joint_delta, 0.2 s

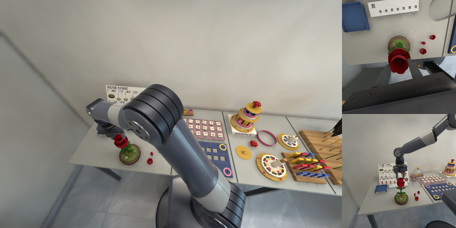R joints -63 45 69 0 66 52, 300 475 252, 0 0 -100, 18 -98 0, 47. Torso joints 583. Base. Head 6 50. Camera 17 163 824, 64 6 -77, 10 -100 0

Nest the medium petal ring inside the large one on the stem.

R501505503500491499499 B500500500
